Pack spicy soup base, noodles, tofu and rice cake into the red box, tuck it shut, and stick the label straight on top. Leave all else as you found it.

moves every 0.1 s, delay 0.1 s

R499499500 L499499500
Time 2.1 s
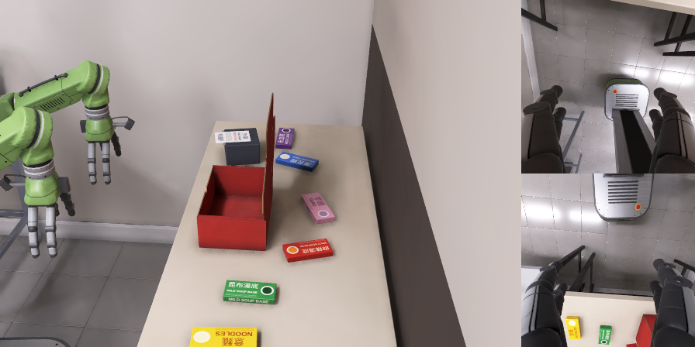C531 R384688501500600500497500600126t518426647i518574647m482574647r482426647e314652480 L393694582500600500503500400126t518574647i518426647m482426647r482574647e318652579

R499497500 L499497500
R499492500e500492500 L499491500e500492500
R499484500e500485500 L499484500e500484500
R499476500e500478500 L499477499e500478500
R499473500e500475500 L499473499e500476500
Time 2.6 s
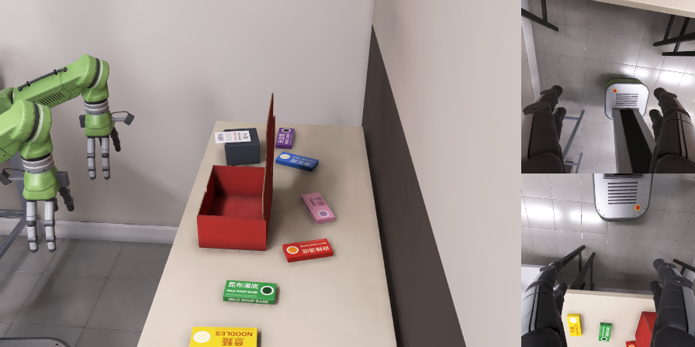C531 R384682501500600500497500600126t518426647i518574647m482574647r482426647e315645481 L393688582500600500503500400126t518574647i518426647m482426647r482574647e319646579

R499474500e500475500 L499474500e500476500
R499476500e500477500 L499476500e500477500
R499478500e499478500 L499478500e499478500
R499478500e499478500 L499478500e499478500
R499478499e499478500 L499478500e499478500
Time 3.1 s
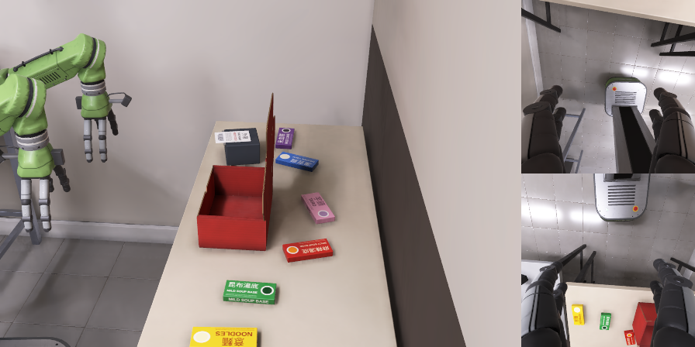C531 R384669501500600500497500600126t518426647i518574647m482574647r482426647e315633481 L393675582500600500503500400126t518574647i518426647m482426647r482574647e319633579

R499480499e499480500 L499479500e499479500
R498485500e499484499 L499484500e499483499
R499492500e499492499 Le499491499
hold
hold
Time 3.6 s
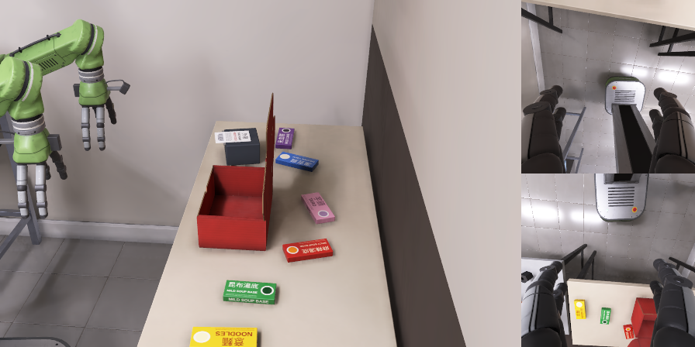C531 R384663501500600500497500600126t518426647i518574647m482574647r482426647e314626480 L393669582500600500503500400126t518574647i518426647m482426647r482574647e318627579

R499499500
hold
Rt500502500i500498500m500498500r500502500 L498499500t500498500i500502500m500502500r500498500
Rt500508500i500492500m500492500r500508500 L493501499t500492500i500508500m500508500r500492500
Rt500512500i500488500m500488500r500512500 L487505498t500488500i500512500m500512500r500488500
Rt500511500i500489500m500489500r500511500 L476511495t500489500i500511500m500511500r500489500
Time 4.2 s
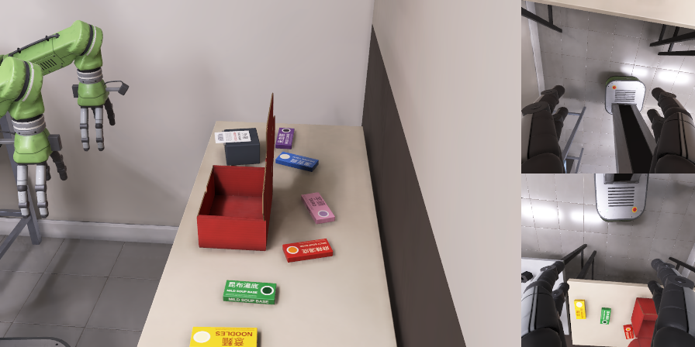C531 R384663501500600500497500600116t518434647i518566647m482566647r482434647e314626480 L390670582500600500503500400117t518566647i518434647m482434647r482566647e316627579

Rt500508499i500489499m500489499r500511499 L465516493t500492500i500511500m500511500r500489500
Rt500506500i500489500m500489500r500511500 L455521492t500494500i500511500m500511500r500489500
Rt500505500i500489500m500489500r500511500 L451523492t500495500i500511500m500511500r500489500
Rt500506500i500495500m500495500r500505500 L453522492t500495500i500504500m500504500r500496500
Rt500507500i500496500m500496500r500504500 L459520493t500493500i500504500m500504500r500496500
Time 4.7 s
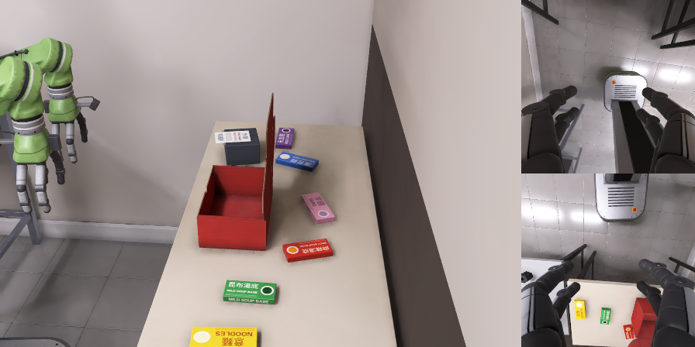C531 R384663501500600500497500600089t518445647i518550647m482550647r482450647e315626480 L368681578501600500503500400091t518555647i518449647m482449647r482551647e292630579

Rt500502500 L470515494i500500499m500500499r500500499
Rt500500501i500491500m500491500r500509500 L481510496t500501500i500507500m500507500r500493500
Rt500501500i500499500m500499500r500501500 L491505498t500502500i500501500m500501500r500499500
Ri500498500m500498500r500502500 Lt500497499i500502500m500502500r500498500
Rt500504500i500503500m500503500r500497500 L499500500t500495500i500505500m500505500r500495500
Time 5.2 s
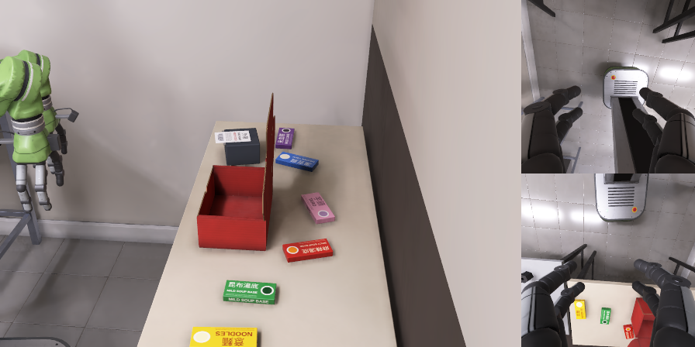C531 R384663501500600500497500600081t518449647i518546647m482546647r482454647e314626480 L359686576500600500503500400084t518552647i518452647m482452647r482548647e283632580

Rt500503500 Lt500498500i500500499m500500499r500500499
Lt500499500i500499500m500499500r500501500
hold
R499499500
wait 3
B501500500
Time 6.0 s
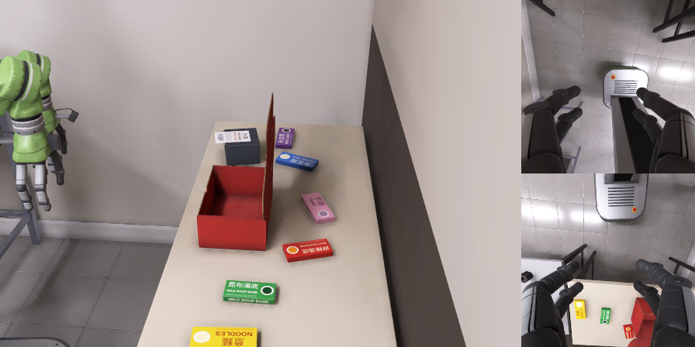C531 R384663501500600500497500600080t518452647i518548647m482548647r482452647e314626480 L359686576500600500503500400080t518548647i518452647m482452647r482548647e283633580

B506501500
B513501500
B521502501
B529503501
B536504501
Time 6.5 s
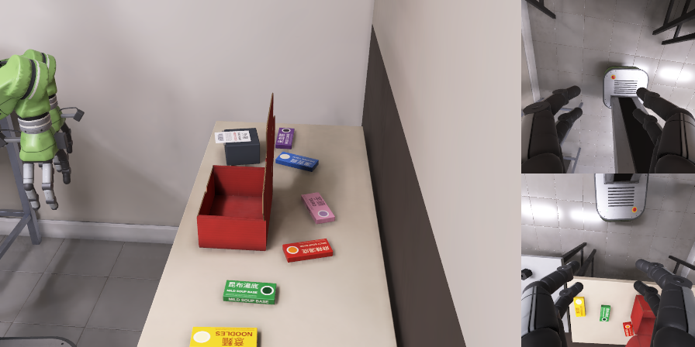C531 R391663502500600500497500600080t518452647i518548647m482548647r482452647e323626482 L366685577500600500503500400080t518548647i518452647m482452647r482548647e291633581

B541504502
B546504502
B551505502
B556505502
R500500500 B559506502
